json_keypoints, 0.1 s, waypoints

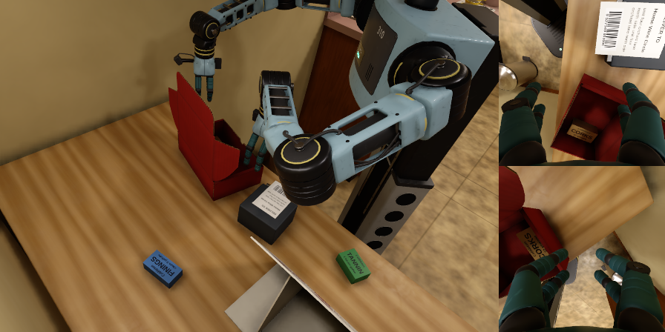R 533 -199 931, 0 0 -100, 15 -99 0, 38, tips 19 -27 131, 19 27 131, -19 27 131, -19 -27 131. L 326 48 922, -5 -7 -100, 54 84 -8, 112, tips 19 65 131, 19 -65 131, -19 -65 131, -19 65 131. Base. Camera 422 749 1541, -6 -71 -70, -99 -3 11
{"right": {"points": [532.9, -198.5, 1051.1, 528.4, -170.1, 931.1, 537.4, -227.2, 931.2], "thumb": [18.6, -26.6, 130.9], "index": [18.6, 27.3, 131.2], "middle": [-18.6, 26.9, 131.1], "ring": [-18.6, -27.3, 131.3]}, "left": {"points": [332.0, 56.7, 1041.7, 362.2, 103.4, 916.6, 290.7, -6.7, 927.6], "thumb": [18.8, 65.2, 131.1], "index": [18.6, -65.3, 130.8], "middle": [-18.6, -65.4, 130.9], "ring": [-18.6, 64.9, 131.4]}, "base": [0.0, 0.0, 0.000]}

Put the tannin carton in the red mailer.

{"right": {"points": [533.0, -198.5, 1051.1, 528.5, -169.5, 931.0, 537.7, -228.1, 931.2], "thumb": [18.4, -27.8, 130.0], "index": [18.6, 27.2, 131.3], "middle": [-18.6, 26.7, 131.1], "ring": [-18.6, -28.1, 131.4]}, "left": {"points": [287.5, 117.3, 1032.0, 291.7, 172.5, 906.8, 248.8, 48.7, 920.1], "thumb": [18.8, 65.4, 131.1], "index": [18.6, -65.1, 130.9], "middle": [-18.6, -65.7, 131.0], "ring": [-18.6, 64.8, 131.4]}, "base": [0.1, 0.1, 0.000]}
